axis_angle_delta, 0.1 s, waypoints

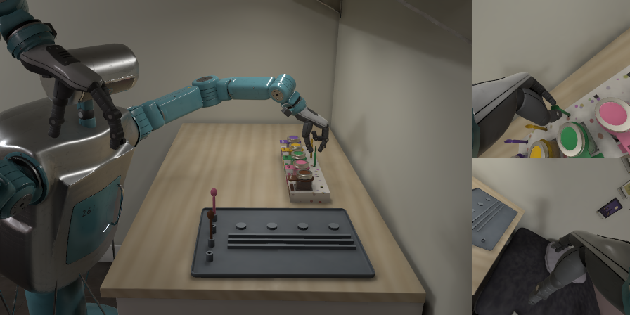R 445 -314 360, 0 0 -100, 100 0 0, 96, tips 15 -12 123, 21 106 124, 4 106 125. L 672 486 95, 3 2 -100, -92 -39 -3, 5, tips 16 -33 124, 16 -61 125, 6 -44 70. Base. Camera 880 -840 566, -32 88 -36, 94 34 0

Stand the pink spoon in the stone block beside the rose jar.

left position: 0.0 0.0 0.2; rotation: -0.64 0.65 0.41 0.7; gripper: 0.5; thumb: 0.0 0.2 0.0; index: -0.1 -0.1 0.0; middle: 0.0 0.0 0.3
base: 0.0 0.0 0.0
